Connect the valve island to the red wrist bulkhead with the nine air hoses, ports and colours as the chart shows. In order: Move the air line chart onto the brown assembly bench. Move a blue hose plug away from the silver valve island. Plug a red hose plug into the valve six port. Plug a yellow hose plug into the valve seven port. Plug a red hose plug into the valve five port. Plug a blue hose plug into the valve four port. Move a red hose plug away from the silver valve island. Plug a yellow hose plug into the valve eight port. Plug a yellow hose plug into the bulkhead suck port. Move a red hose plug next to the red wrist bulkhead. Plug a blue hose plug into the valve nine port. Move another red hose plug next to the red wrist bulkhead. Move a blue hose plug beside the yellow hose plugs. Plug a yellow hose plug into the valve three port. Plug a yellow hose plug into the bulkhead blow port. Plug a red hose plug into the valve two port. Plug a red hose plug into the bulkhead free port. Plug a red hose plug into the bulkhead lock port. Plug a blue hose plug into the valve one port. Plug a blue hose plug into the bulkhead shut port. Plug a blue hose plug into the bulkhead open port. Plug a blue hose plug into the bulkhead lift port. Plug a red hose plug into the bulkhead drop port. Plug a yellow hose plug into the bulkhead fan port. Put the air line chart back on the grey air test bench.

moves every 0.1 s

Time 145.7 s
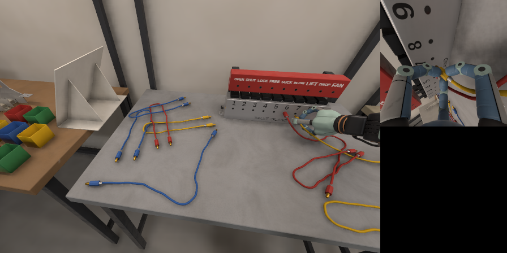C542 R608602371478554581448564443014t500486632i514505631m486508631e572529261

hold
hold
hold
hold
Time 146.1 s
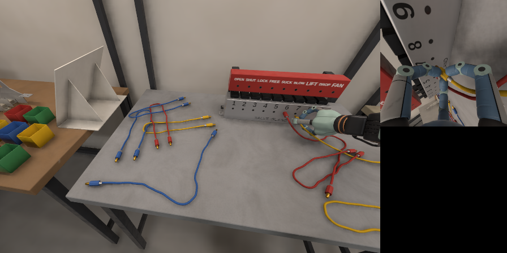C542 R608602371478554581448564443014t500486632i514505631m486508631e572529261

hold
hold
Rm513491490
Ri484503491
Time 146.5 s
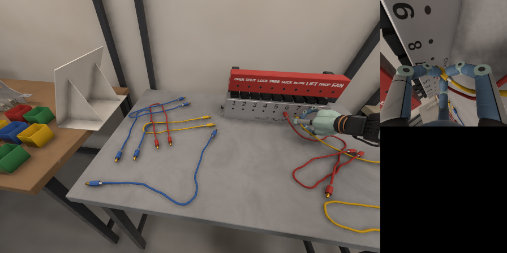C542 R608602371478554581448564443013t500486632i514505631m486507631e572529261

hold
hold
Ri486500491m514494489
Rm516495488
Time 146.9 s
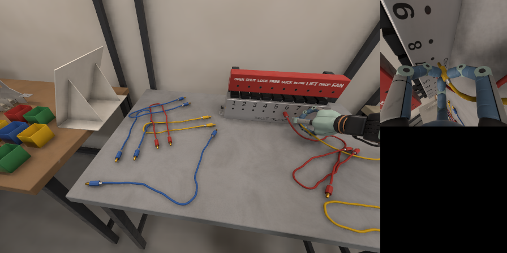C542 R608602372478554581448564443013t500487631i511510630m485503631e572529261

Ri488497492m516496489
Rm516498489
Ri488496492m516498490
Rm516499490
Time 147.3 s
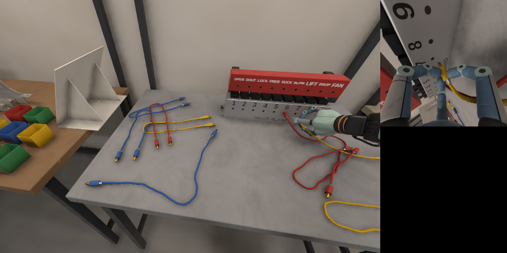C542 R608602372478554581448564443013t500487631i511510630m485503631e572529261

Ri489495493
hold
Rm517499489
Rm516500490
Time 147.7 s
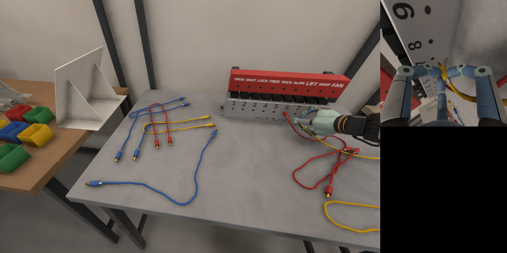C542 R608602372478554581448564443013t500487631i512509631m485504631e572529261

Ri489496492
Rt500501500
Ri489495492
Rm516500490
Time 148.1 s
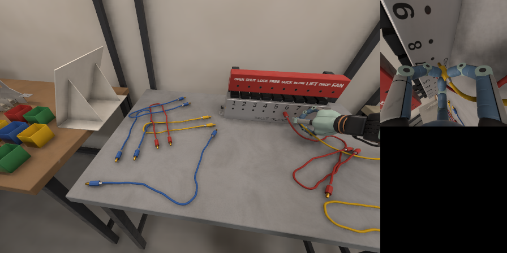C542 R608602372478554581448564443013t500487632i514508631m486505631e572529261

hold
Rm515499490
hold
Ri487498492m513497490
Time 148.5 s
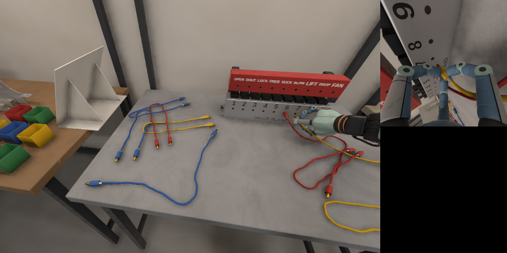C542 R608602372478554581448564443013t500487632i515506631m488508631e572529261

Rm513496490
Rt500501499
Ri486499492
hold
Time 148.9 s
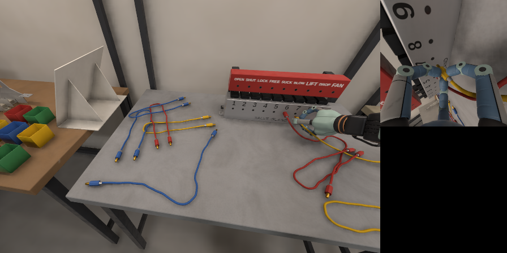C542 R608602372478554581448564443013t500487631i515506631m488507631e572529261

Rt500502499i485498491m514495490
Ri484498490m514495489
hold
hold
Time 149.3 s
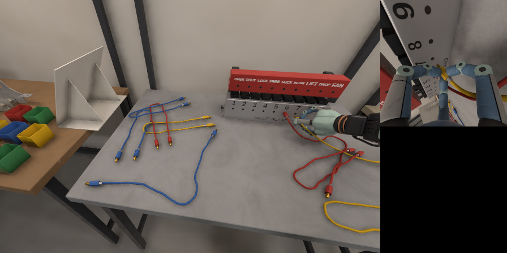C542 R608602372478554581448564443013t500487631i514506631m488507631e572529261

Rm514495490
hold
hold
R507500503
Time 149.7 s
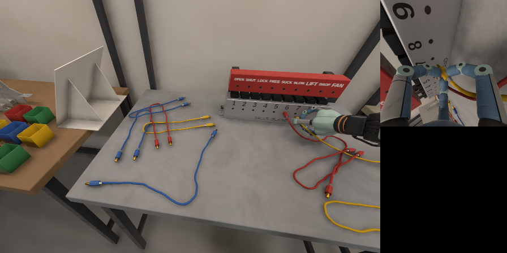C542 R609601372478554581449564443013t500487631i514506631m488507631e572529261

R513500505m513495490
R509500504
Ri484499490
hold
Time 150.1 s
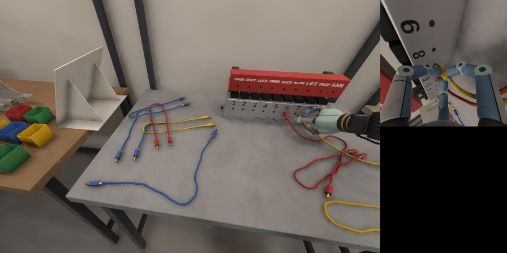C542 R612601373478554581448564443013t500487631i514506631m487507631e574531262

R500500500
Rm514494490
hold
hold
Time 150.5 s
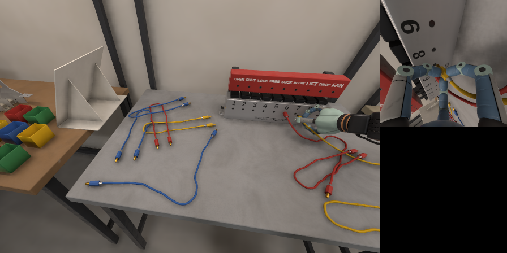C542 R612601373478554581448564443013t500487631i514506631m487507631e574531262

hold
Rm514495490
hold
hold
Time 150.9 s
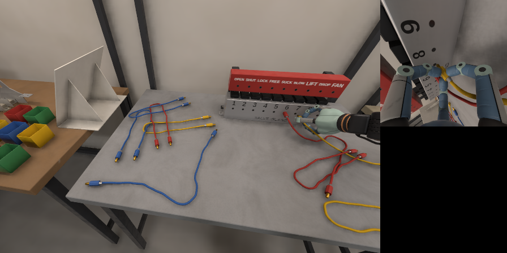C542 R612601373478554581448564443013t500487631i514506631m487507631e574531262

R501498501m513494490
R501496502
R499498503i484499490
R497500504
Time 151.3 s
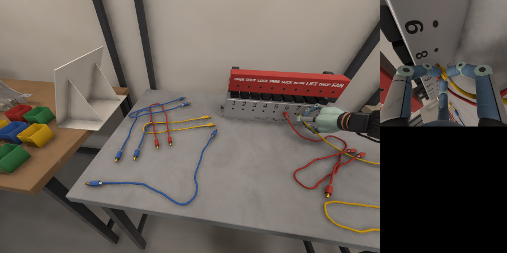C542 R612601374478554581449564443013t500487631i514507631m487507631e574531263

R496501504
R497501503
R498501503i485499491
R499501502
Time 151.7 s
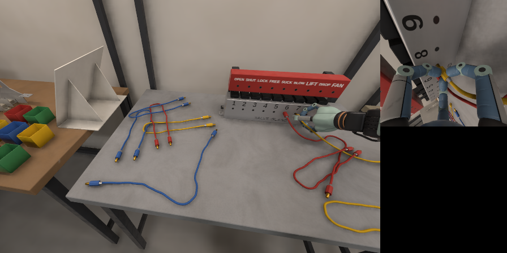C542 R610601376478554581449564443013t500487631i513507631m487507631e574531263

R500501502
R500500503
hold
R501500501500501500500
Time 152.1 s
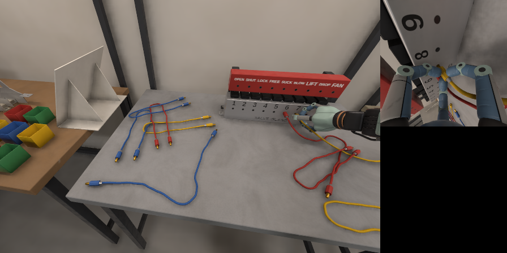C542 R610601376478554581448564443013t500487631i513507631m487507631e574532264

hold
hold
Ri485500491
hold
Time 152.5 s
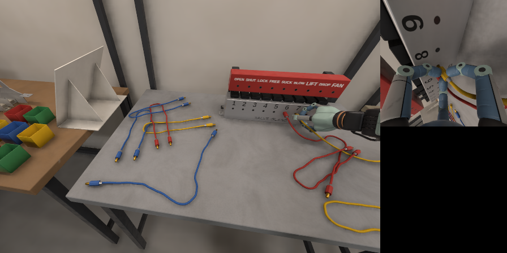C542 R611601376479554581448564444013t500487631i513507631m486507631e574532264

hold
hold
hold
R500500501t500503498i483498489m518492486
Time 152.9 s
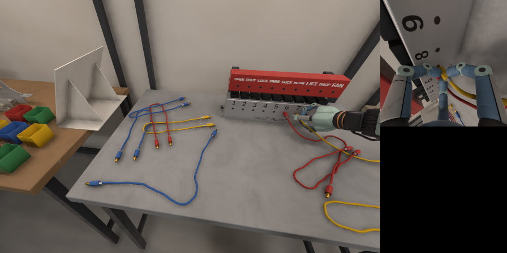C542 R611601376479554581448564444013t500487631i513507631m486507631e574532264

R500500502501501500500t500507495i479495484m522490481
R499500502505503499500t500508495i478495483m522489480
R498500501509506499500
R498500501511507499500t500506497m522489481
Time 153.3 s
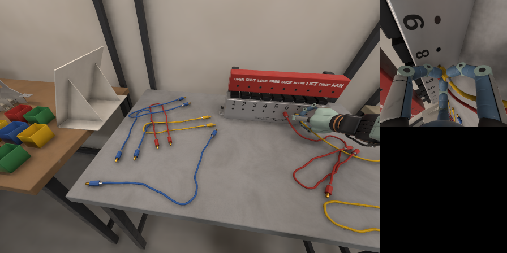C542 R610601377484546587446570453012t500489630i513507631m486507631e573531263

R498500501510507498500m521490482
R499500502506505498500t500511492i480488484m521489483
R500500504i480488485m521489484
R501500506i481489485
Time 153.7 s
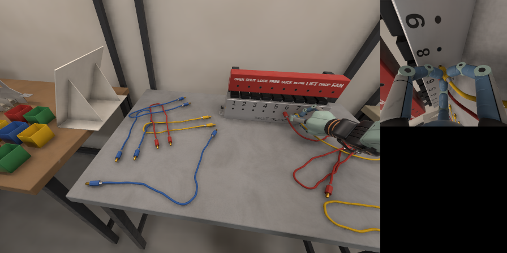C542 R610601377490540591445574462011t500490629i514507631m487508631e571530263

R500500507t500509494i480489485m520488484
Rt500508496m520489485
R500500504t500507497i481490486m519489486
Ri481491486m518489486
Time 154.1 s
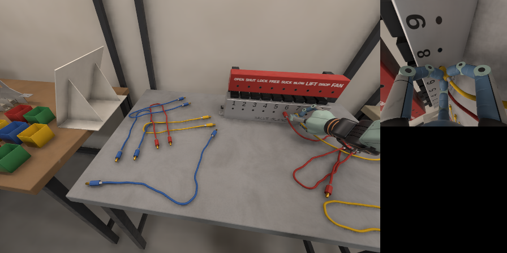C542 R611601378490540591445574462010t500491628i514507632m487508632e572530263

Rt500506497i482491487
Rm517490487
Rt500505498i483491488m517490488
Rm516490488
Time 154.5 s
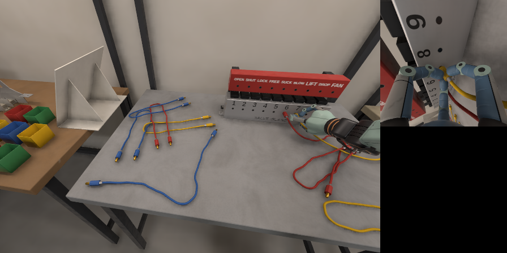C542 R611601378490540591445574462010t500492628i514507632m487508632e572530263

Ri484492489
Rt500504498m516490489
hold
hold
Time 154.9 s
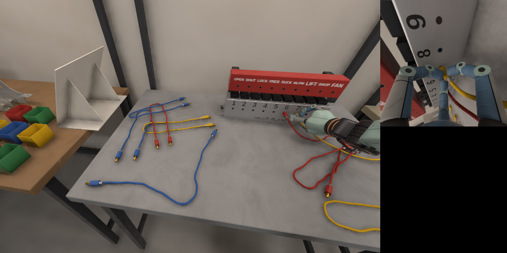C542 R611601378490540591445574462010t500491628i514507632m487508633e572530263

Rm515491489
hold
Ri485493490
R500500504t500499500i490495493m510494493
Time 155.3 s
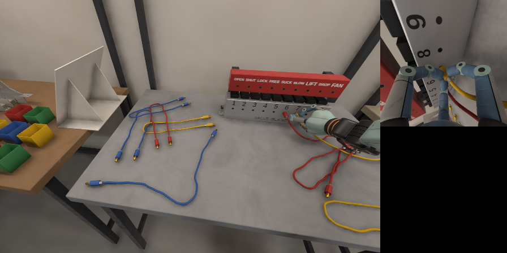C542 R611601378490540591445574462010t500491628i514507632m487508633e572530263

R500499503t500492503i499500498m501499498
Rt500486504i505504500m494503500
Ri506506501m492505501
Ri506506501m492505501
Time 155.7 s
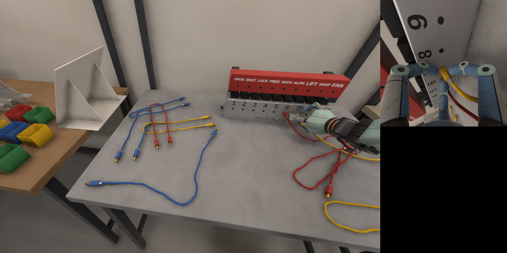C542 R611600378490540591445574462024t500480632i518510632m483510632e571530263

Ri503503501m496502501
Rt500499501i501500500m499500500
Rt500499501
R500500501i499499500
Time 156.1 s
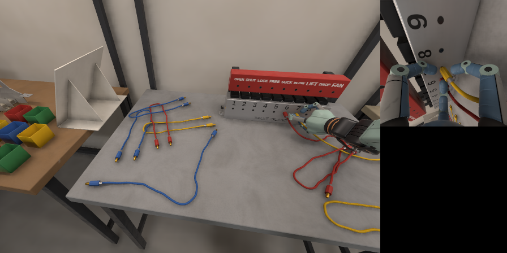C542 R611600378490540591445574462030t500478632i521512633m479512633e571530263

Rm501500500
Rt500498501
hold
hold
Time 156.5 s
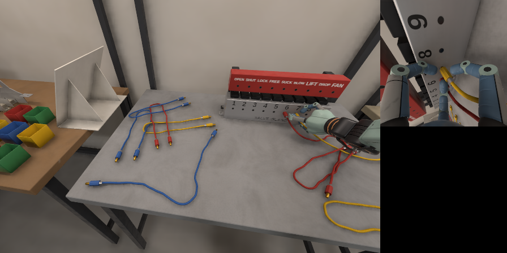C542 R611600378490539591445574462029t500478632i520511633m480512633e571530263

Rt500497501
hold
hold
Rt500497501
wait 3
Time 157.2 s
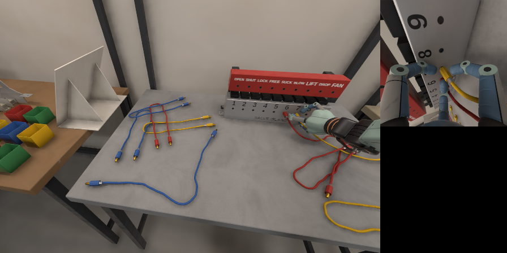C542 R611600378490539591445574462030t500477632i520511633m480512633e571530263

R497503491t500500501i498499500m502499500
R495506483t500504501i496498500m504497500
R496504487i496498500m504497500
Rt500505500i496498500m505498500
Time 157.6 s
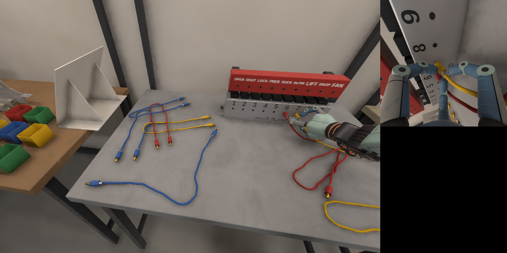C542 R609602374490539591445574462023t500480633i517509633m483509633e570528261

Rt500504499i496498500m505498500
R501500500t500504500i496498500m505498500
R500498501t500504500i496498500m505498500
R500497504t500504500i495498500m505497500
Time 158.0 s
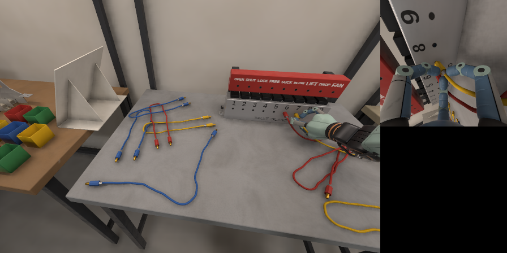C542 R609602374490540591445574462013t500485633i513507633m488507633e570528261

R500498507t500499500i495497500m505497500
R500501510t500500499i499499499m501499499
R500502511t500508495i489493491m511493491
R500502512t500510494i486492489m513492490
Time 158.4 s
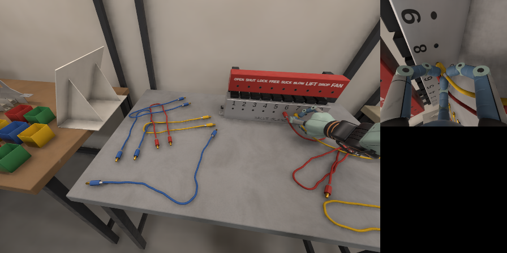C542 R609602376490540591445574461012t500486632i513508633m489507632e571529263

R499501511i486492491m513491492
R499499510t500509495i486491490m513490491
R500497510t500510495i485490490m514490491
R501496509i484489489m514489490
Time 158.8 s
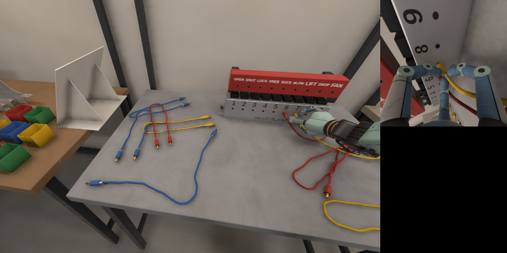C542 R609601377490540591445574461011t500488631i513509633m490508632e571529262

R502498508t500509494i484489488m515489489
R503499507t500510493i483488487m516489488
R503501506
R502502505501500500500t500510493i482488486m517488487
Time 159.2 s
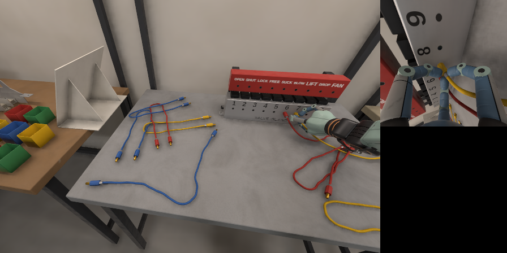C542 R610600377490540591445574461011t500489631i513509633m490508632e571530263

R501504505t500511493i481487485m517488486
R500505505t500511492i480487484m518487485
R500504505
R500502504t500512491i479486482m519487483
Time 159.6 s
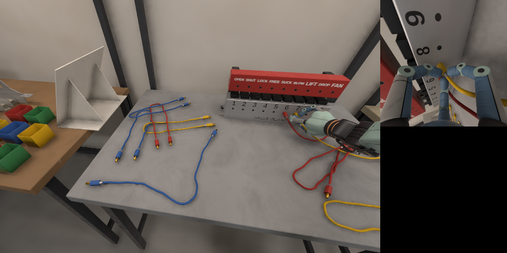C542 R610601377490539591445575462011t500488631i513509633m490508632e571530263

R499501501
R499502498t500513491i478486481m520487482
R498502495
R498502494t500515489i477486479m521487480
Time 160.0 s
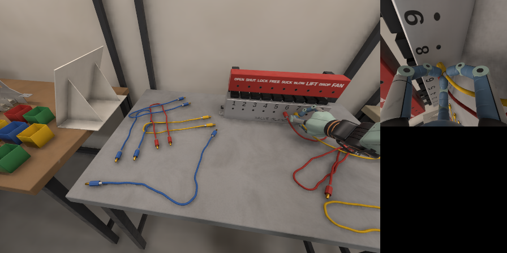C542 R609601376490539592445575462010t500487632i512507634m490506633e571529262

Rt500517487i476486477m522487478
Rt500518487i476486476m523487477
Rt500519486i475486475m524487476
Ri474486474m525487475
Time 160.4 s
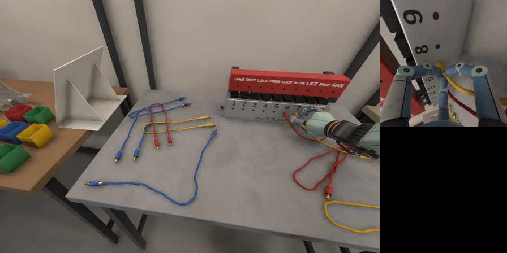C542 R609601376490539592445575462010t500486633i512507635m490505634e571529261

Rt500520485i474485473m525486474
R499500496t500521484i473485471m526486472
hold
hold
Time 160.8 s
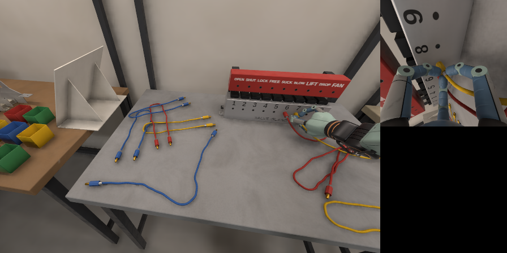C542 R609601376490539592445575462010t500486633i512506635m490505634e570529261

hold
hold
Ri473485472m526486472
Rt500515488i480489479m519490480
Rt500501496i495497491m504499492
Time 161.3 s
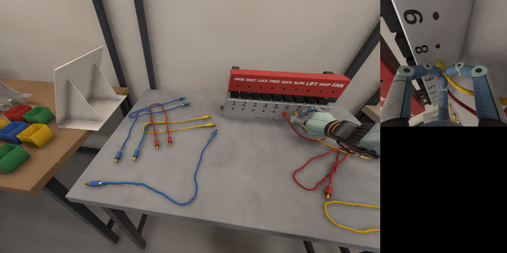C542 R609601376490539592445575462010t500487633i512507636m490505635e570529261

Rt500491501i507504497m492506498
Rt500490501i509506497m489507498
Rt500491501i510507500m488507502
Rt500497499i508506500m494503501
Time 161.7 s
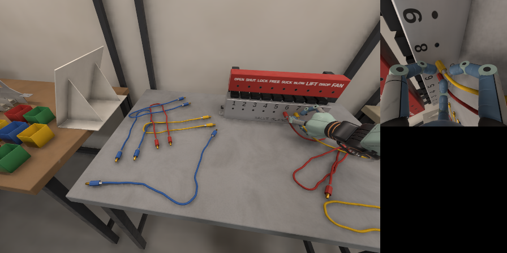C542 R609601375490539591445574462030t500477633i520511632m480511632e570529261

hold
Rt500501500i503503501
Ri501502501
Ri500501501
Ri499500501
R500500498i498499500
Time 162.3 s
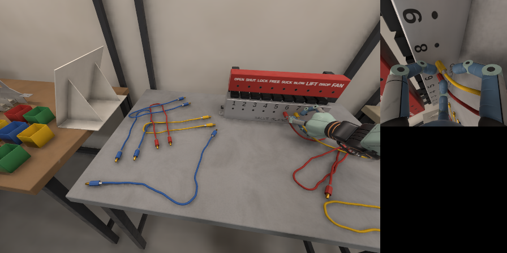C542 R609601375490539591445574462033t500477633i523514633m480511632e570529261

R499500493i498499500
R498500486i498499500
R498500477i498499500
R499498471
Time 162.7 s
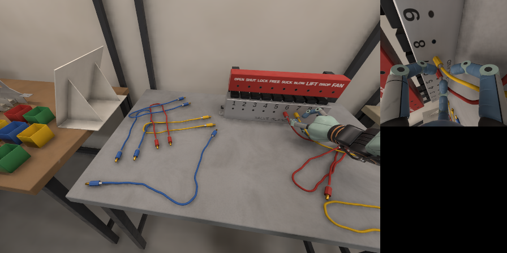C542 R608601371490539591445575462031t500477633i521512633m480511632e569526258

R502495467
R506491465
R510488468
R511488477
